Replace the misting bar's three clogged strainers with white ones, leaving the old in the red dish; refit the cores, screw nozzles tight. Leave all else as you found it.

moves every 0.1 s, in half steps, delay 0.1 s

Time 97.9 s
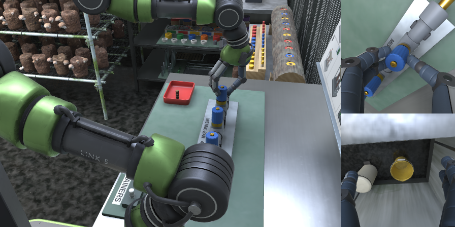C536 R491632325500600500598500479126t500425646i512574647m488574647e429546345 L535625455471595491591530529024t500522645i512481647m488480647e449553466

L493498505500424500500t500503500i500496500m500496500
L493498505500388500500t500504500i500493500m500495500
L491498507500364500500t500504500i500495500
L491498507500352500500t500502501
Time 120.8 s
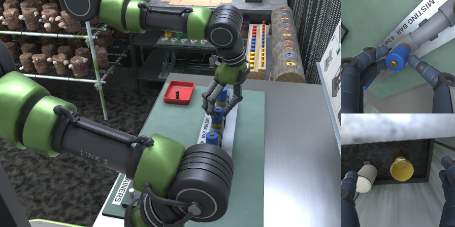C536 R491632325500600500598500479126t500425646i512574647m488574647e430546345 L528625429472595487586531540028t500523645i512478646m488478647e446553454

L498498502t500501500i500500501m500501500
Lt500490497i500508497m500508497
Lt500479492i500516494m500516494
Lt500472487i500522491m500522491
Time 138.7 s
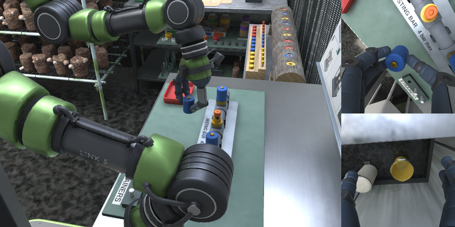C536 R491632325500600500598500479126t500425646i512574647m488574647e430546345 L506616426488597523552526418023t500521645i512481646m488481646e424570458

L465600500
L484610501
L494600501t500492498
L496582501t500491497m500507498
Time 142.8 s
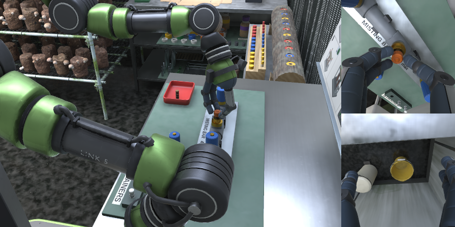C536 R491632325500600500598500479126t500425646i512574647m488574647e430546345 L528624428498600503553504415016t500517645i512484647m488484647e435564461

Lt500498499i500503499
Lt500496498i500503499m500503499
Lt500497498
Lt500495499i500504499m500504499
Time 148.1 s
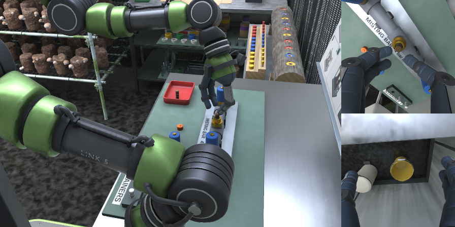C536 R491632325500600500598500479126t500425646i512574647m488574647e430546345 L526620427497600505553505415019t500519645i512483647m488482646e434564461

L498534502t500496500i500505500m500504500
L498524502t500495500m500505500
Lt500495500i500506500
Lt500495500i500505500m500505500
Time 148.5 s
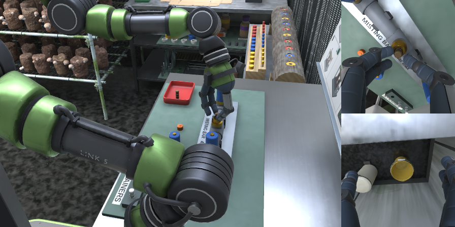C536 R491632325500600500598500479126t500425646i512574647m488574647e430546345 L526626427497600505553506415014t500516645i512486647m488485647e434564461

Lt500499500i500501500m500501500
Lt500496498i500503498m500503499
Lt500495498i500505498m500503499
hold
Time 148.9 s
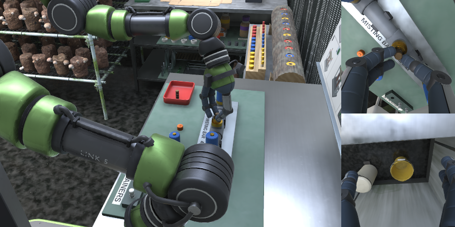C536 R491632325500600500598500479126t500425646i512574647m488574647e430546345 L526626427497600505553505415007t500513645i512488647m488488646e434564461

hold
L498486502i500506498m500502499
L498474502
L498460502
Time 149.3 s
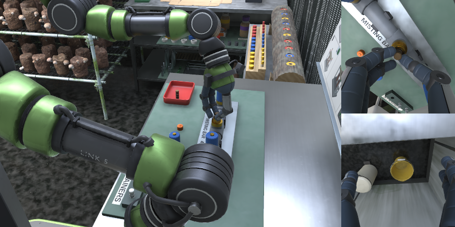C536 R491632325500600500598500479126t500425646i512574647m488574647e430546345 L526626427497600505553505415004t500511645i512488647m488491645e434564461

L495458505
L488464522
L480476545
L467486575
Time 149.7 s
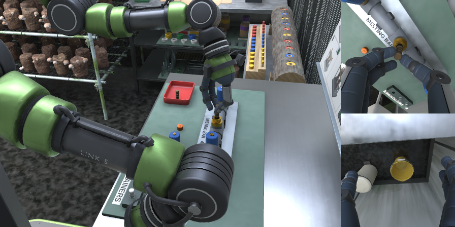C536 R491632325500600500598500479126t500425646i512574647m488574647e430546345 L526620428497600505553505415004t500511645i512489647m488492645e433565461

L458490598
L451494615
L448496621
L448498623
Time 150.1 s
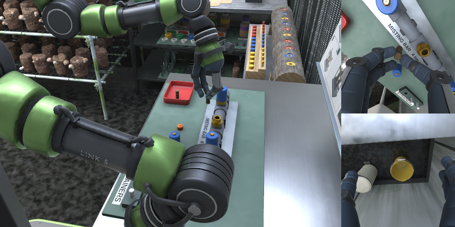C536 R491632325500600500598500479126t500425646i512574647m488574647e430546345 L520617443498600504553505415003t500511645i512489647m488492645e426570468

L448498621
L448500621
L448502621
L448510621
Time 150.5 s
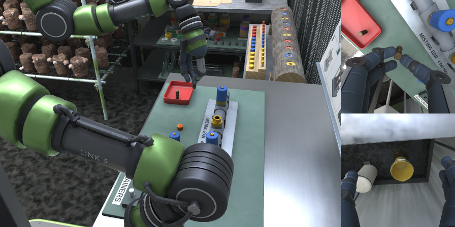C536 R491632325500600500598500479126t500425646i512574647m488574647e430546345 L512617461498600504553505415003t500511645i512489647m488492645e417574475

L451520617
L458538598
L467554573
L480554543
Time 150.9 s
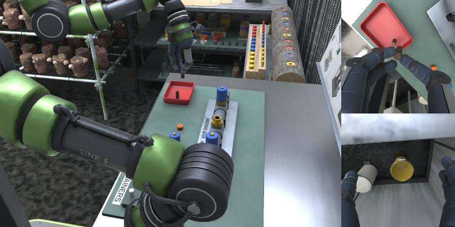C536 R491632325500600500598500479126t500425646i512574647m488574647e430546345 L504620482498600504553505415003t500511645i512489647m488492645e411576479

L488544520
L495526507
hold
hold
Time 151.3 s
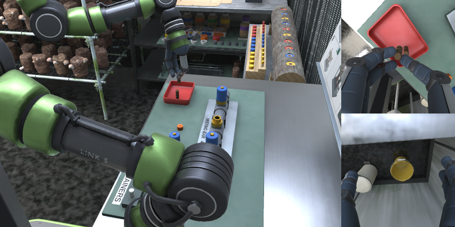C536 R491632325500600500598500479126t500425646i512574647m488574647e430546345 L501629489497600504553505415003t500511645i512489647m488492645e409576480

hold
L498510500
L500524500
L502542500
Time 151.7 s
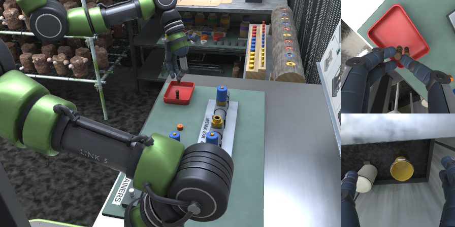C536 R491632325500600500598500479126t500425646i512574647m488574647e430546345 L501630489497600505553505415003t500511645i512489647m488492645e409576480

L504550503
L502548502
L500538502t500498499i500505498
L498522500t500499500i500502499
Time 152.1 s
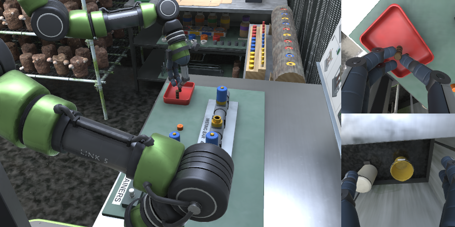C536 R491632325500600500598500479126t500425646i512574647m488574647e430546345 L502638490497600505553506415003t500511645i512489647m488492645e410576481

L498510500t500501500i500499500m500499500
Lt500502500i500498500m500497500
Lt500503500i500497500m500496500
Lt500504500i500496500m500495500
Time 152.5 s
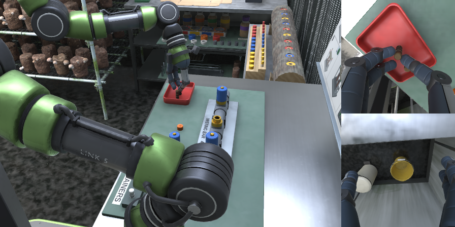C536 R491632325500600500598500479126t500425646i512574647m488574647e430546345 L502641490497600505553505415006t500512645i512487647m488491645e410576481

Lt500504500i500496500
Lt500503500m500496501
Lt500503501m500496502
L498490500
L498480500
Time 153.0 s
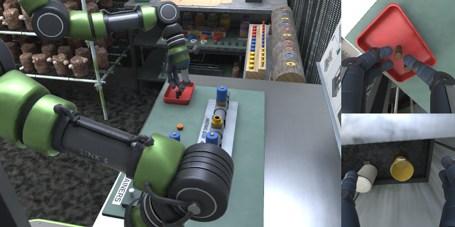C536 R491632325500600500598500479126t500425646i512574647m488574647e430546345 L502641490497600505553505415016t500517645i512483647m488485646e410576481

L496470497m500499500
L493468491m500499500
L489472470
L482480442500502500500
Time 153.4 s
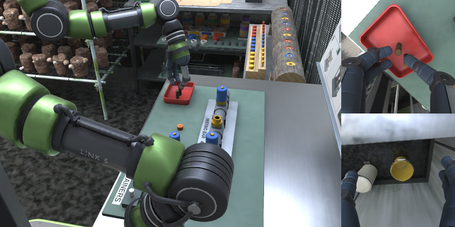C536 R491632325500600500598500479126t500425646i512574647m488574647e430546345 L502637489497600505553505415018t500518646i512483647m488483647e410576481

L475488410
L469492387
L463496374500502500500
L462498368
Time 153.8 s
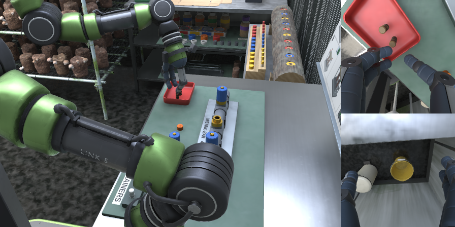C536 R491632325500600500598500479126t500425646i512574647m488574647e430546345 L498634477497600505552506415018t500518646i512483647m488483647e405578477

L462500368
L462500368498502500500
L462500368
L462500368498502500500
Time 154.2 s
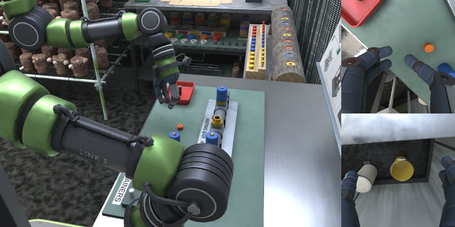C536 R491632325500600500598500479126t500425646i512574647m488574647e430546345 L493634457497600506551506414018t500518646i512483647m488483647e398579473

L462500368
L462500368498502500500
L460500367
L462500368498502500500
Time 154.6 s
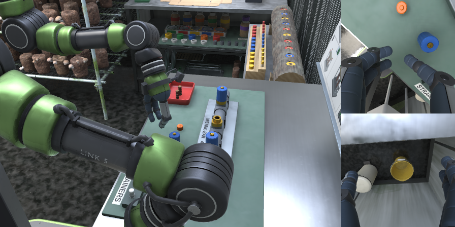C536 R491632325500600500598500479126t500425646i512574647m488574647e430546345 L487634434497600505551506414018t500518646i512483647m488483647e396579470

L462500368
L462500368500502500500
L464500372
L464498378498502500500
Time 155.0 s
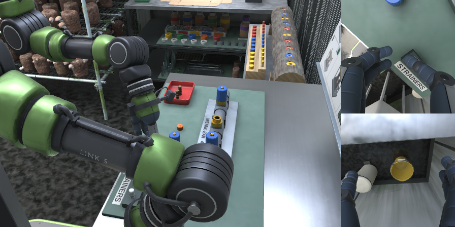C536 R491632325500600500598500479126t500425646i512574647m488574647e430546345 L480635408497600505549506413018t500518646i512483647m488483647e398579465

L471498398
L479498425
L486500455
hold
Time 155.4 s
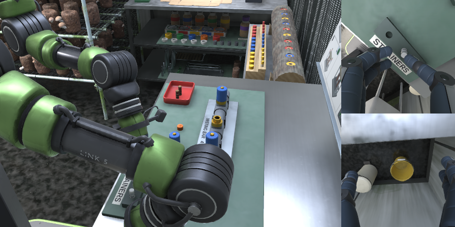C536 R491632325500600500598500479126t500425646i512574647m488574647e430546345 L475635389498600505549506413018t500518646i512483647m488483647e401577458

L495498495
hold
hold
hold
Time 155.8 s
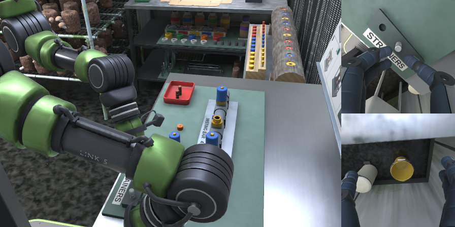C536 R491632325500600500598500479126t500425646i512574647m488574647e430546345 L474635387498600505549505413018t500518646i512483647m488483647e402577457

L498506502
L498514502
L498526502
L497532504
L498530502
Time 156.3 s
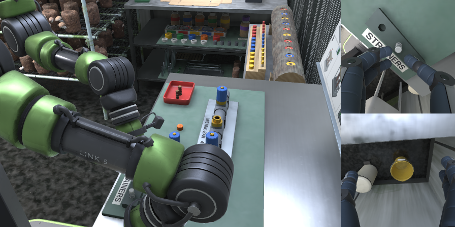C536 R491632325500600500598500479126t500425646i512574647m488574647e430546345 L474637387497600505549505413018t500518646i512483647m488483647e402577457

L497524504t500495500i500505500m500504500
L500514502500502500500t500494500i500506500m500505500
Lt500494500i500506500m500505500
Lt500496500i500505500m500505500
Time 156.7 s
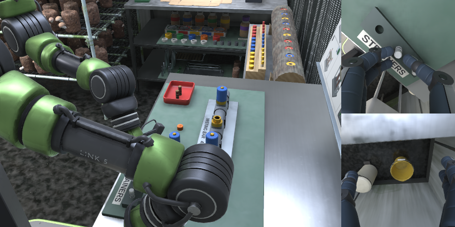C536 R491632325500600500598500479126t500425646i512574647m488574647e430546345 L474642387497600505549505413012t500515646i512486647m488485647e402577457

Lt500496498i500503498m500503499
L498498502t500494497i500505497m500504498
Li500505498
Li500506498
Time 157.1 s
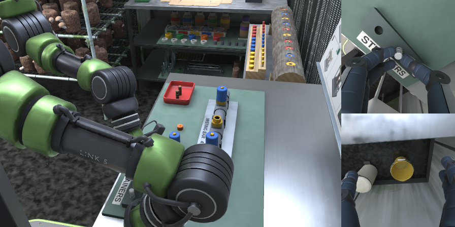C536 R491632325500600500598500479126t500425646i512574647m488574647e430546345 L474642387497600505548505412005t500511645i512488646m488490646e402577457

Lt500496499m500501500
hold
hold
L498486502
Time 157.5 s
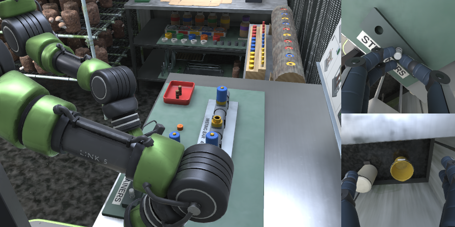C536 R491632325500600500598500479126t500425646i512574647m488574647e430546345 L474642387497600505548505412003t500510645i512488647m488492645e402577457

L500468502
L501440504
L507418509
L521406520
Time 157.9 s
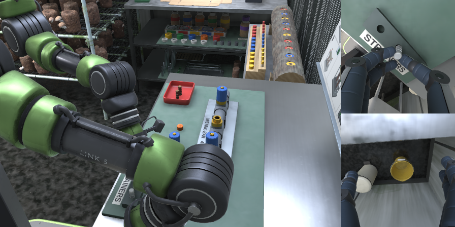C536 R491632325500600500598500479126t500425646i512574647m488574647e430546345 L474637387497600505548505412003t500510645i512488647m488492645e402577457

L537406533500498500500
L562422549
L582442565500496500500
L598466578
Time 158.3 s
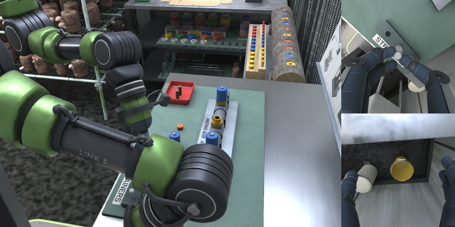C536 R490632325500600500598500479126t500425646i512574647m488574647e430546345 L480622391498600504549505413003t500510645i512488647m488492645e404576457

L605484583502496500500
L607496586
L605500585500496500500
L605500587
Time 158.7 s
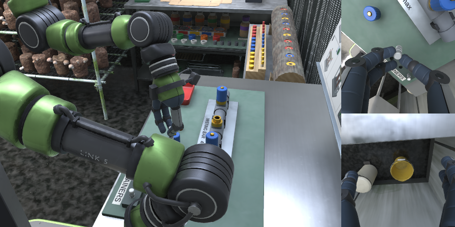C536 R491632325500600500598500479126t500425646i512574647m488574647e430546345 L497618404497600505550506414003t500510645i512488647m488492645e414574457

L605498585
L600498580500498498500
L590498575
L569498557500498498500
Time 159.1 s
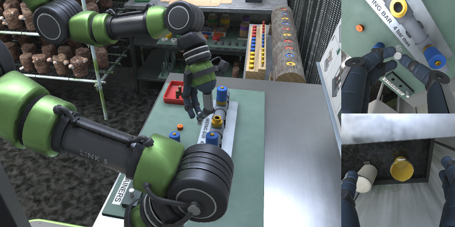C536 R491632325500600500598500479126t500425646i512574647m488574647e430546345 L516618419497600504552505414003t500510645i512488647m488492645e426569459

L548498541
L524498523
L508498510
hold
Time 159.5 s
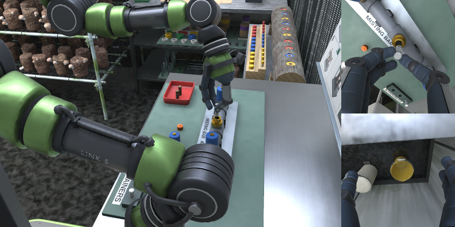C536 R491632325500600500598500479126t500425646i512574647m488574647e430546345 L526619427497600504552505415003t500510645i512488647m488492645e434564461

hold
hold
L498506502
L498514502
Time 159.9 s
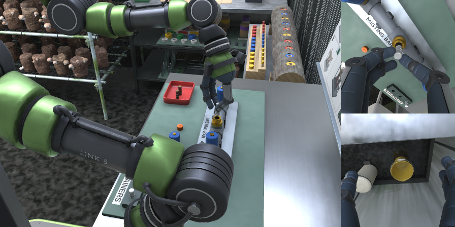C536 R491632325500600500598500479126t500425646i512574647m488574647e430546345 L526618427497600504552505415003t500510645i512488647m488492645e434564461

L498522502
L496528501
L498530500500498500500
L496528499t500498499i500505498
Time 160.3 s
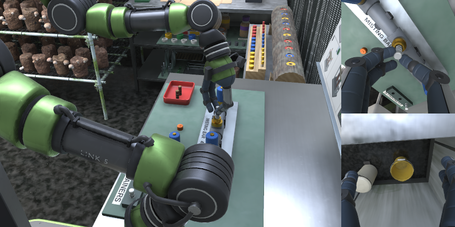C536 R491632325500600500598500479126t500425646i512574647m488574647e430546345 L526622427497600504552505415003t500510645i512488647m488492645e434564461

L498518500500500500500t500499500i500502500
L498508502t500501500i500499500m500499500
Lt500502500i500498500m500497500
Lt500503500i500497500m500496500
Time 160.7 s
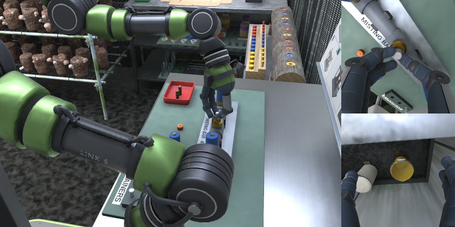C536 R491632325500600500598500479126t500425646i512574647m488574647e430546345 L526626427497600505553505415004t500511645i512487647m488492645e434564461

Lt500504500i500496500m500495500
Lt500506500m500494501
Lm500495501
Lm500496501
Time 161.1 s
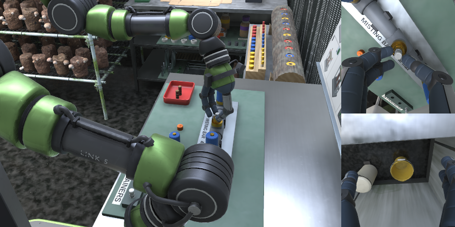C536 R491632325500600500598500479126t500425646i512574647m488574647e430546345 L526626427497600504553505415013t500515645i512484647m488487645e434564461

hold
hold
hold
L498488502
L496476501
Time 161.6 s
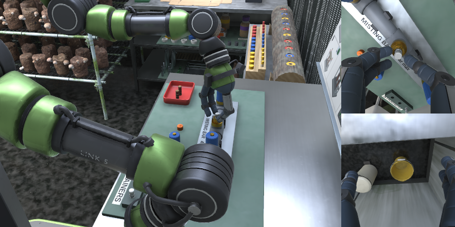C536 R491632325500600500598500479126t500425646i512574647m488574647e430546345 L526626427497600504553505415018t500518645i512483647m488483646e434564461

L491468505
L482470511t500503500i500497499m500496500
L461478528
L436486544i500497500
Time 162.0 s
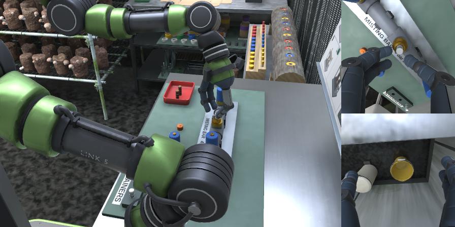C536 R491632325500600500598500479126t500425646i512574647m488574647e430546345 L525622428497600504553505415019t500519645i512482647m488482646e433565461

L415496558498500500500
L404508562
L410536559
L425562548
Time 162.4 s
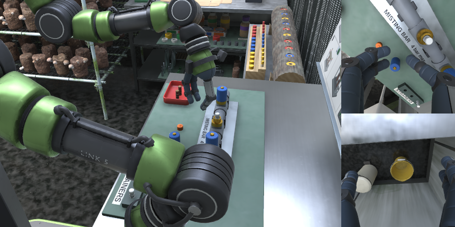C536 R491632325500600500598500479126t500425646i512574647m488574647e430546345 L513621436498600504553504415024t500521645i512480647m488479646e420572466

L449586534500500500500
L470594521
L484582509
L493558505
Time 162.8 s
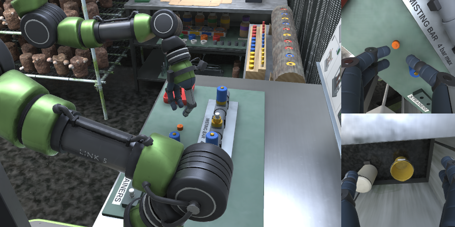C536 R490632325500600500598500479126t500425646i512574647m488574647e430546345 L503633443498600503553504415025t500521645i512479647m488479646e409576470

L495530503
L498512502
hold
hold
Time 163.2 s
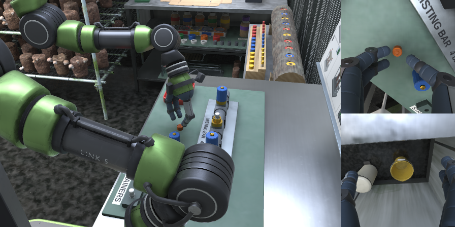C536 R491632325500600500598500479126t500425646i512574647m488574647e430546345 L502641443498600503553504415025t500521645i512479647m488479646e409577470

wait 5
L498498500
hold
hold
L498510502
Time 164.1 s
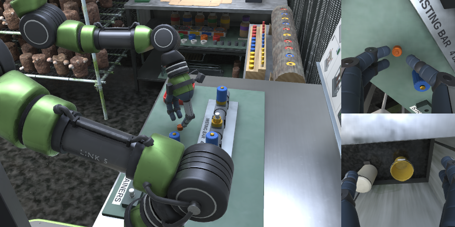C536 R491632325500600500598500479126t500425646i512574647m488574647e430546345 L502641443498600503553504415025t500521645i512479647m488479646e409577470

L498522502
L497530504
L498530502t500496500i500504500m500503500
L498522502i500505500m500510500
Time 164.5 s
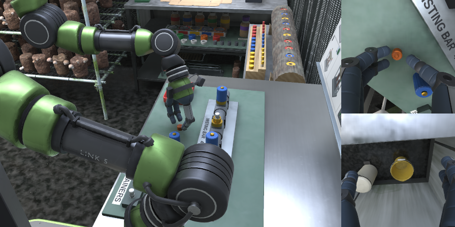C536 R491632325500600500598500479126t500425646i512574647m488574647e430546345 L503645443498600503553504415024t500521645i512480647m488479646e409576470

Lt500496500i500505500
Lt500496500i500505500m500504500
Lt500496500i500505500m500503500
Lt500496500
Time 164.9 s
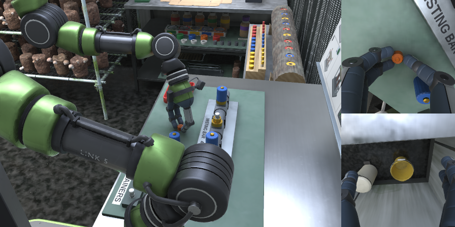C536 R491632325500600500598500479126t500425646i512574647m488574647e430546345 L503647443498600503553504415013t500516645i512485647m488487646e410576470

Lt500499499i500501499
Lt500497498i500502498m500503498
hold
Lt500496499i500504499m500504499
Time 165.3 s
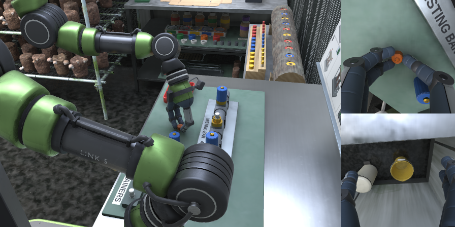C536 R491632325500600500598500479126t500425646i512574647m488574647e430546345 L502647443498600503553504415010t500515645i512487646m488488646e410576470

Lm500503500
L498492500
L498482502
L498464502i500503499
